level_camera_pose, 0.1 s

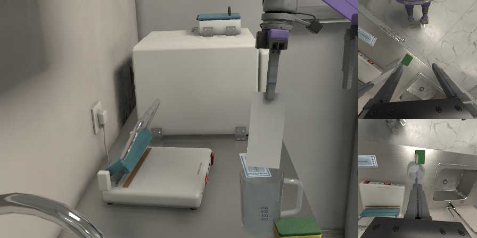R 188 257 846, -11 98 -19, -7 -19 -98, 0. L 358 222 751, 0 100 0, 65 0 -76, 80. Camera 577, -2 34 94, 100 5 0
R547564462489598481493481402000 L590555438500600500565500424080

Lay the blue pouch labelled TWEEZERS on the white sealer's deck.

R546564463488598483496482402000
